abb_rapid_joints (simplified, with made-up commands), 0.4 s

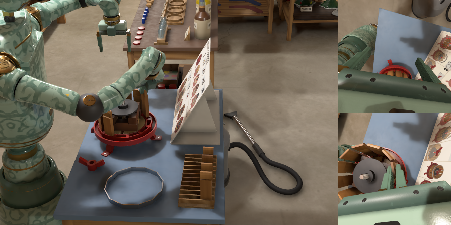R joints 77 17 -60 74 128 -111 -25, 526 -19 995, -20 49 -85, 92 39 0, 8. L joints 98 57 -78 122 -127 125 105, 407 243 1056, 0 0 -100, 99 -11 0, 110. Torso joints 321. Base. Camera 602 -1648 1915, 1 85 -53, 100 -4 -4
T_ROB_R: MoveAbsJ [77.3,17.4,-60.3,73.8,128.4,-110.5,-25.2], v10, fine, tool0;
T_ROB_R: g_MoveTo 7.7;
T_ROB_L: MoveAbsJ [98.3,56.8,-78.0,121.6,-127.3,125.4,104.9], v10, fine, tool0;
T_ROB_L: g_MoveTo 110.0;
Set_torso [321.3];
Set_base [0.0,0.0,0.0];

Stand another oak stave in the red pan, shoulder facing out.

T_ROB_R: MoveAbsJ [76.1,17.3,-60.2,73.5,127.1,-109.8,-26.3], v30, fine, tool0;
T_ROB_R: g_MoveTo 0.0;
